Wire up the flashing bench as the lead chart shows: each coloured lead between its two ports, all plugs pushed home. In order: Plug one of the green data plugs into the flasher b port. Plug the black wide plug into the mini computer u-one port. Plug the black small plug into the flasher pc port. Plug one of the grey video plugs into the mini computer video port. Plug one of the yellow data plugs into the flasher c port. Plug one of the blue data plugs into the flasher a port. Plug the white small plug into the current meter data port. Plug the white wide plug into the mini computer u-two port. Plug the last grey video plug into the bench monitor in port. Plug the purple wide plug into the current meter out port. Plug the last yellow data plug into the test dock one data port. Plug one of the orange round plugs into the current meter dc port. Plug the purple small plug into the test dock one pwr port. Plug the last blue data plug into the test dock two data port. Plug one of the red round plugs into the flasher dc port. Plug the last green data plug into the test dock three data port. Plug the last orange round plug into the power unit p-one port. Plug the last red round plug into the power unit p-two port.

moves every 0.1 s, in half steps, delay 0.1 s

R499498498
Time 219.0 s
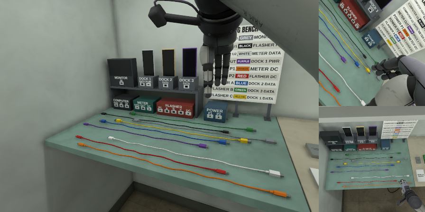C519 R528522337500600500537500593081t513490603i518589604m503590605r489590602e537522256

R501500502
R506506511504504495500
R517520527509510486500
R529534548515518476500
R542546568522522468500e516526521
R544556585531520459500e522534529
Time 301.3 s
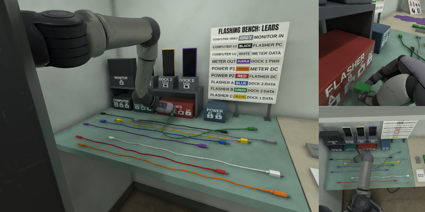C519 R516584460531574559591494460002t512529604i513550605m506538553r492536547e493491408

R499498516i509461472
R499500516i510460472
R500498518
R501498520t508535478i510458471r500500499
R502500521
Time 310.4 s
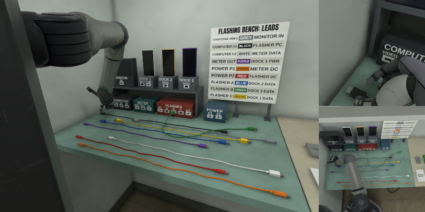C519 R421585487444578528544500590015t513520604i512558605m506537562r492534555e465491420

R497526499
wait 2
Rt500501500
Ri500501500
Rt500501501
Rt500504500i500495500
hold
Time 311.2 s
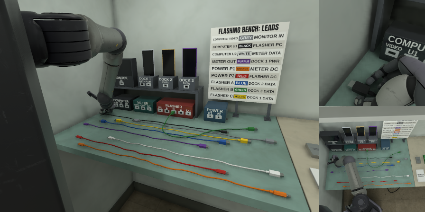C519 R420589487444578528545500589014t513520604i513558605m506537562r492534555e463496420

Rt499505500
Rt499504500i500494500
Rt499504500i500494500
Rt499505500i500494500
Rt499503500
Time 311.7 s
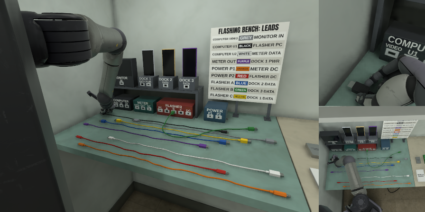C519 R420589487444578529545500589007t513525605i513553606m506537562r492534555e463496420

Rt500507498i501491497
Rt501513495i503484494m500500497r500500498
Rt502519493i504480491
R498500496r500500497
R498494496i503481492m500500497
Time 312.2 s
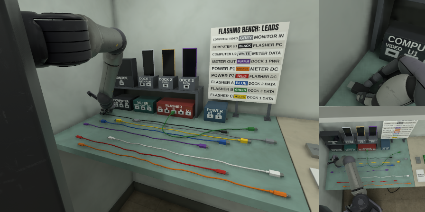C519 R420589487444578528545500589004t514527604i514550606m506537560r492534554e463496420

R497486499r500500498
R499478498t501516495i501484494m500500497r500500498
R499472498t501511497i502490497m500500497r500500498
R499470498t501509497i502491497r500500498
R499472498m500500498r500500498
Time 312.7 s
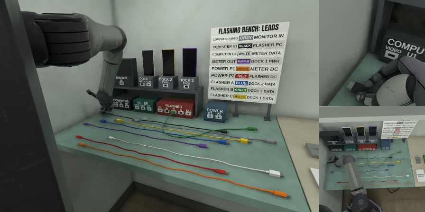C519 R420587487444578528545500589004t513527605i513550606m506537556r492534551e463494420

R499474498m500500498r500501498
R499482498i501491497m500501498
hold
R499494498
Rr500501499
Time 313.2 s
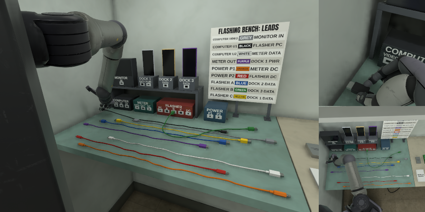C519 R420583487444578528545500589005t513526604i514550606m506538553r492535548e464490420

hold
hold
R502498490500508500500
R504496482500518500500
R506494472500530500500
R508494464502540499500
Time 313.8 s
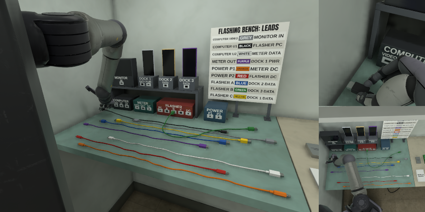C519 R421583486445578530548500588005t513526604i514550606m506538553r492536547e463489420

R512494458500546500500
R513494455500550500500
R513494455500550500500t501512497i501489497e479496502
R512496453499550498500t502514496i502487496r500501499
R512498453499550498500t502515495i502485494
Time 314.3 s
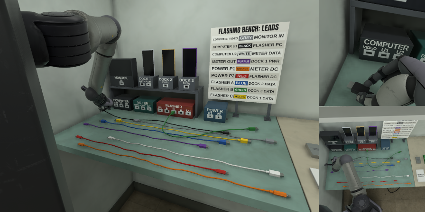C519 R423581480456577545572500570005t513526604i513550606m506538553r492536547e459486420

R512500453499550498500t501509498i501490497
R511498456502552499500t501510497i501488496
R511498456500552500500t501509498i502491497
R509498457500550500500
R509500457500550500500
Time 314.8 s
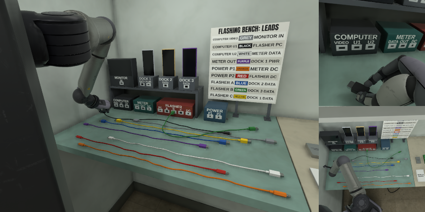C519 R427581471474577558591500540005t514527605i513550606m506538553r492537547e454487420

R509500457499550498500
R509498457499550498500
R509498457500550500500
R510498459500552500500
R510500459500552500500
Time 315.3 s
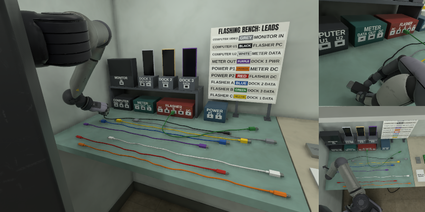C519 R430581463496578563600500507005t514526605i514550606m506538553r492537547e450490421

R510500459500552500500
R510500459500550500500
R514502466500548500500
R527504500499542498500
R540504542501534497500
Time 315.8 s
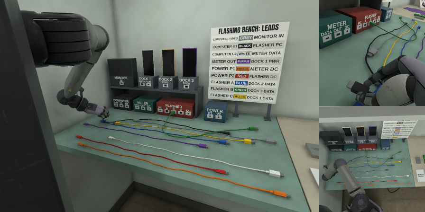C519 R433582455517578560596501472005t514526605i514550606m506538553r492537547e447493421

R553506583
R558508607500510500500
R559512613t501511497i501490497
R553516605t501512496i501488496
R539524579t502514495i502486495
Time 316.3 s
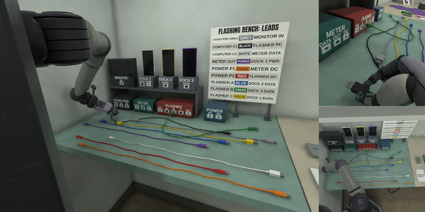C519 R443584470527578556590500457005t514526605i514550606m506538553r492537547e448499421

R524530551t502516494i502484494
R510524524t502517494i503482493
Rt501519493i503480492
Rt500513496i502486495
Rt500508498i501490497
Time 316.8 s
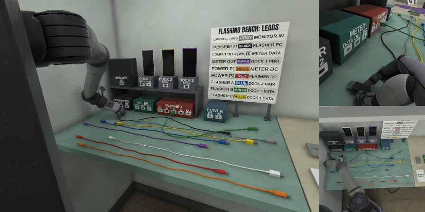C519 R448589481527578556590500457004t515527604i514550606m506538553r492537547e446508420

hold
hold
Rt501507498i501493498
R499498498t500502499i500498499
Rt500499500i500501500
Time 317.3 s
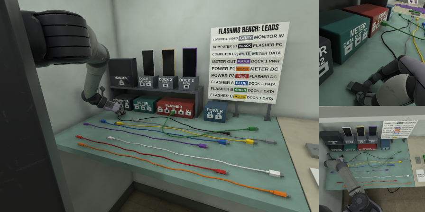C519 R448589481527578557590500457005t514526605i514550606m506538553r492537547e446508420

Rt500498500i500502500
Rt500497500i500503500
Rt500496500i500505500
Rt499494500i499507500m500500503r500499504
Rt499497500m500500505
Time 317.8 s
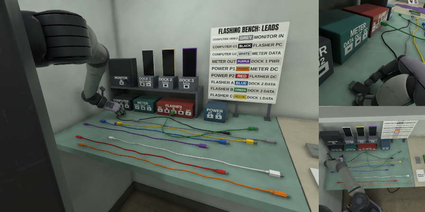C519 R448589481527578557590500457010t514523605i514554606m506538553r492537547e446508420

Rr500499504
Ri500500499m499500505r500499504
Rm499500504r500499504
Rm500499503r500499504
Rm500499503r500499503
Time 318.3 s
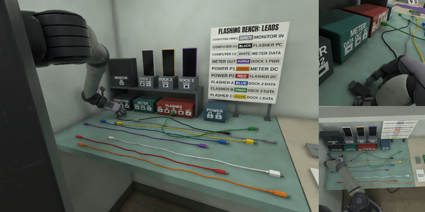C519 R448589481527578557590500457016t513520605i513559605m505537560r492535553e446508420

Rm500500501
Rm500500501
hold
Rm500500501
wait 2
R499482498
R499458498500498500500
R502438499496488502500
R504434498491476505500
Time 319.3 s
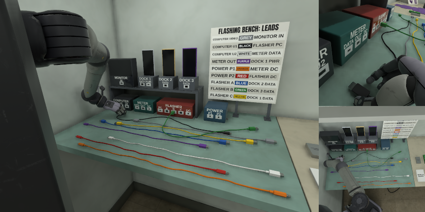C519 R448587481527578557591500458015t513520605i513558605m505537562r492534556e446506420

R504446498485464506500
R503462496480458506500i500501500
R501476497479456504500
R501484497479454504500
R502486499479454504500
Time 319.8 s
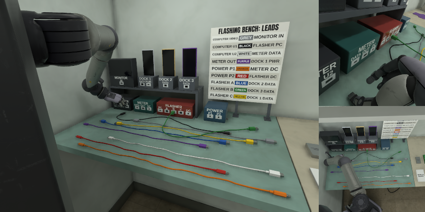C519 R448578481512584553598500479016t513520605i513559605m505537562r492534556e456493421

R502486499479454502500
R502486499479454499500
R502486499478454498500
R500486500478454498500
R503488501480454497500
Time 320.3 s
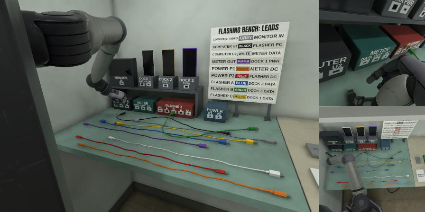C519 R448575481496591541599500511016t513520605i513559605m505537562r492534556e464487419

R500490500479454495500
R500492500481454494500
R498494501480454492500
R500496500481454490500
R498496501483454489500
